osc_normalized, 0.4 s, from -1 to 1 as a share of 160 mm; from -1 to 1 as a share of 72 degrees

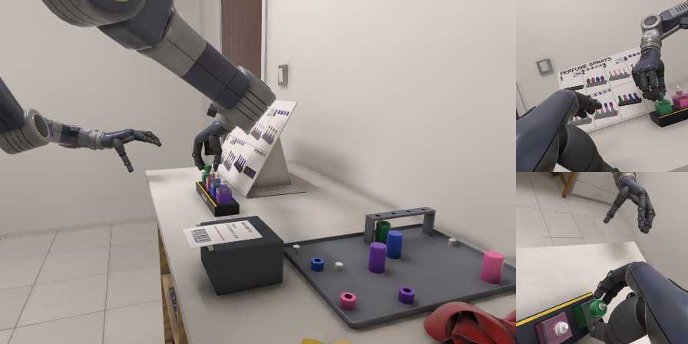R 599 -46 920, 0 -1 -100, 11 99 -1, 28, tips 14 25 124, 24 68 125, 6 68 125, -10 40 66, -21 39 59. L 605 199 929, 16 -73 -66, -57 48 -66, 96, tips 15 12 123, 21 -106 124, 4 -106 125, -13 -107 122, -28 -104 102. Base. Camera -263 -584 1149, 89 39 -24, 41 -91 1

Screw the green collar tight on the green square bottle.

[0.000, 0.004, 0.007, 0.003, -0.001, 0.104, 0.62, 0.005, 0.030, 0.000, 0.000, -0.026, 0.000, 0.005, -0.049, 0.001, 0.000, 0.000, 0.000, 0.000, 0.000, 0.000, 0.001, 0.002, -0.001, 0.000, 0.000, 0.000, -1.00, 0.000, 0.000, 0.000, 0.000, 0.000, 0.000, 0.000, 0.000, 0.000, 0.000, 0.000, 0.000, 0.000, 0.000, 0.000, 0.000, 0.000, 0.000]
